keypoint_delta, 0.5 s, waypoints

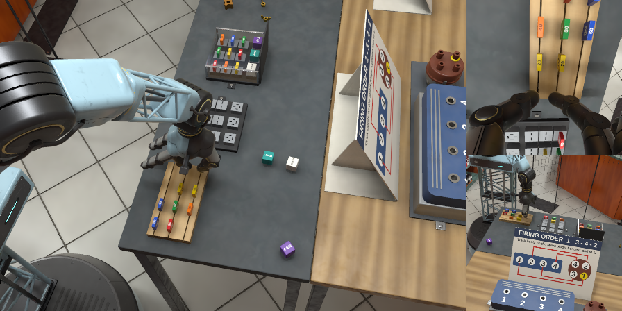R -161 1091 634, -8 100 2, -98 -8 19, 13, tips 0 -19 176, 30 122 159, 0 17 178, -30 119 162. Camera 1177, -5 85 52, 100 5 0

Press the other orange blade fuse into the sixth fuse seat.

R488514405504500497496500499t500500500i500502497m500500500r500506495
